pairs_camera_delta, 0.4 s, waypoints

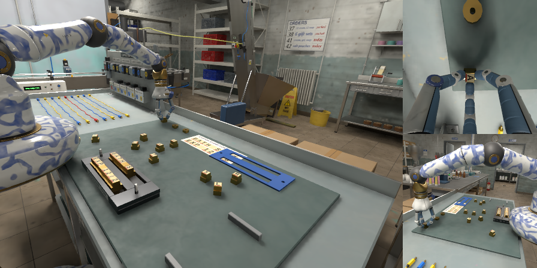R -190 -87 1080, 3 96 27, -98 8 -16, 19, tips 0 -18 147, 16 10 146, -14 8 146. Base. Camera 346, 4 -93 -35

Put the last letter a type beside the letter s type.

position x=+2 y=-31 z=-23 rotation rx=+0.5 ry=+3.1 rz=+1.4 grip=-19 thumb thumb_x=+0 thumb_y=+10 thumb_z=-4 index index_x=-11 index_y=-7 index_z=-6 middle middle_x=+8 middle_y=-5 middle_z=-5 | base forward=+0 left=+0 turn_left=+0.0
